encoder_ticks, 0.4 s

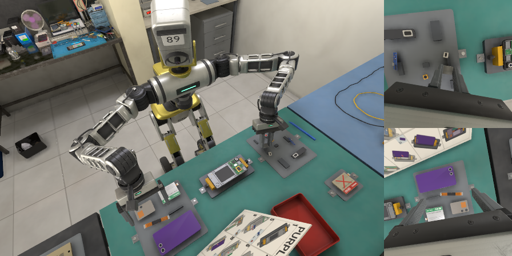R joints 84 60 -56 95 -101 101 27, 506 -348 134, 35 2 -94, 4 -100 0, 110. L joints 101 55 -95 117 -95 77 45, 452 188 40, 31 -10 -95, -31 -95 0, 24. Torso joints 243. Base. Camera 766 -285 763, -59 25 -76, 47 88 -7
3005,2735,1409,3124,897,3196,2359,110,3202,2670,963,3375,962,2925,2560,24,243,0,0,2048

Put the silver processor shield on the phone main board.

3007,2734,1409,3122,898,3198,2358,110,3228,2556,990,3266,1084,2910,2261,20,241,0,0,2048
